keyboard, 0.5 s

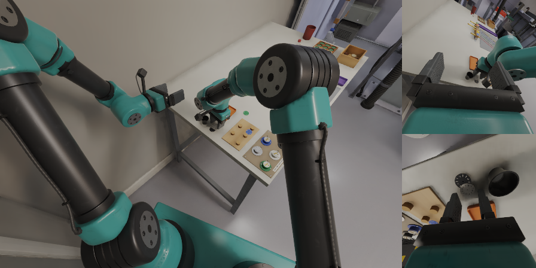R 76 667 541, 0 100 0, -64 0 76, 36. L -111 485 546, 69 16 70, 72 -26 -65, 94. Camera 691, 0 81 58, 100 0 0

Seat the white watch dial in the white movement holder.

R> f11
